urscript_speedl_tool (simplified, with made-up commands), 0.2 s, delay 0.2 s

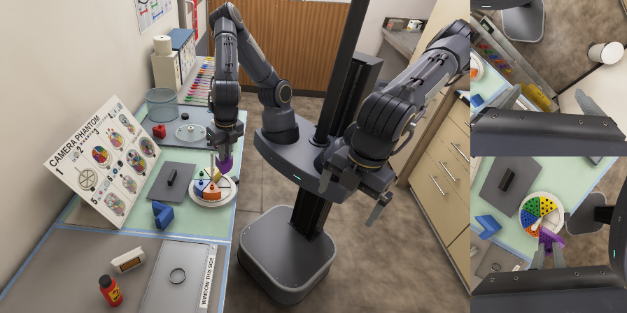R -13 563 690, 0 100 0, 81 0 59, 14. L 263 451 398, 0 100 0, 64 0 -77, 110. Base. Camera 758, 2 63 77, 100 -4 0

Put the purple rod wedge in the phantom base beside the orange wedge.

right: speedl(in_tool([0.000, 0.001, 0.090, -0.01, 0.00, -0.18]), a=5)
right: rq_move(255)
left: speedl(in_tool([0.000, 0.000, 0.000, 0.00, 0.00, 0.00]), a=5)
left: rq_move(0)
set_base([0.000, 0.000, 0.00])
